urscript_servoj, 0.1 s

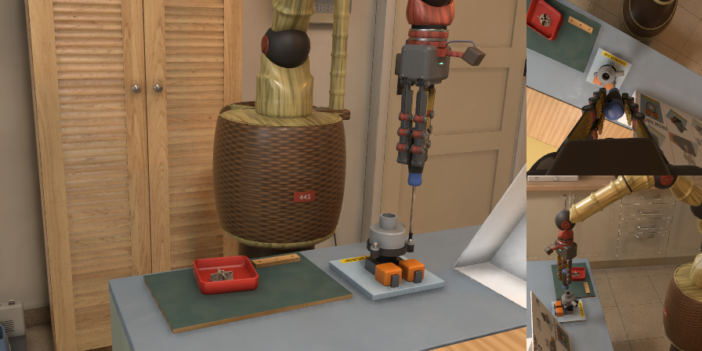R joints 0 26 21 77 0 56 147, 688 -2 237, -1 -1 -100, -54 84 0, 31. Torso joints 257. Base. Camera 1520 -568 445, -91 32 -26, 32 95 2
servoj([0.0035, 0.4466, 0.3707, 1.3418, -0.0056, 0.9848, 2.5715])
rq_move(194)
set_torso([0.257])
set_base([0.000, 0.000, 0.0000])

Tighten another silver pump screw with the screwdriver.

servoj([0.0026, 0.4512, 0.3731, 1.3391, -0.0039, 0.9838, 2.8651])
rq_move(214)
set_base([0.000, 0.000, -0.0001])
